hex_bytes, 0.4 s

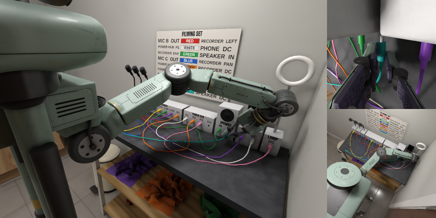R 292 352 602, -43 77 46, 62 63 -48, 11. Base. Camera 1252, 1 37 93, 100 -3 0

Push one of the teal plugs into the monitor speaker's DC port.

8BA7FB80B800800800FFF800800800
